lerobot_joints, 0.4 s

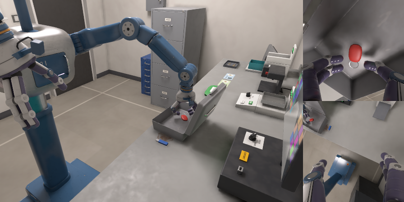R joints 172 13 102 3 -55 58, 540 -232 336, 25 26 -93, 46 -88 -12, 126, tips 0 -75 146, 12 74 147, -12 74 147. L joints 113 13 59 -14 -53 38, 658 361 22, -3 11 -99, -75 -66 -5, 43, tips 0 31 129, 12 -29 131, -12 -29 131. Torso joints 774. Camera 959 -437 556, -47 74 -48, 84 53 1
{"right_j1.pos": 171.8, "right_j2.pos": 13.4, "right_j3.pos": 101.7, "right_j4.pos": 3.1, "right_j5.pos": -55.0, "right_j6.pos": 58.4, "right_grip.pos": 100, "right_thumb_x.pos": 0.0, "right_thumb_y.pos": -74.9, "right_thumb_z.pos": 145.6, "right_index_x.pos": 11.5, "right_index_y.pos": 73.6, "right_index_z.pos": 146.7, "right_middle_x.pos": -11.5, "right_middle_y.pos": 73.6, "right_middle_z.pos": 146.7, "left_j1.pos": 113.2, "left_j2.pos": 12.5, "left_j3.pos": 59.3, "left_j4.pos": -13.8, "left_j5.pos": -53.3, "left_j6.pos": 38.3, "left_grip.pos": 34, "left_thumb_x.pos": 0.0, "left_thumb_y.pos": 30.9, "left_thumb_z.pos": 129.2, "left_index_x.pos": 11.5, "left_index_y.pos": -29.4, "left_index_z.pos": 130.8, "left_middle_x.pos": -11.5, "left_middle_y.pos": -29.4, "left_middle_z.pos": 130.8, "t1.pos": 773.8}

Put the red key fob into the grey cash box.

{"right_j1.pos": 171.9, "right_j2.pos": 12.7, "right_j3.pos": 101.8, "right_j4.pos": 3.7, "right_j5.pos": -54.9, "right_j6.pos": 58.3, "right_grip.pos": 100, "right_thumb_x.pos": 0.0, "right_thumb_y.pos": -74.9, "right_thumb_z.pos": 145.6, "right_index_x.pos": 11.5, "right_index_y.pos": 73.6, "right_index_z.pos": 146.8, "right_middle_x.pos": -11.5, "right_middle_y.pos": 73.6, "right_middle_z.pos": 146.8, "left_j1.pos": 115.1, "left_j2.pos": 16.6, "left_j3.pos": 62.9, "left_j4.pos": -16.8, "left_j5.pos": -51.6, "left_j6.pos": 36.9, "left_grip.pos": 34, "left_thumb_x.pos": 0.0, "left_thumb_y.pos": 30.8, "left_thumb_z.pos": 129.3, "left_index_x.pos": 11.5, "left_index_y.pos": -29.5, "left_index_z.pos": 130.7, "left_middle_x.pos": -11.5, "left_middle_y.pos": -29.5, "left_middle_z.pos": 130.7, "t1.pos": 773.8}
